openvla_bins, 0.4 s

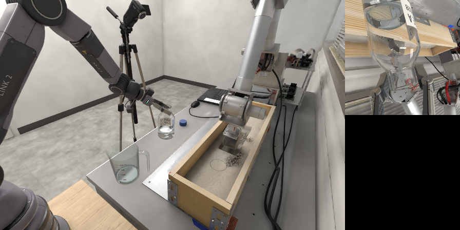R -23 -23 669, 80 43 42, -19 -48 86, 37. Camera 593, 0 -87 -49

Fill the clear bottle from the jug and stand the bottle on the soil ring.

183 137 87 128 109 116 1
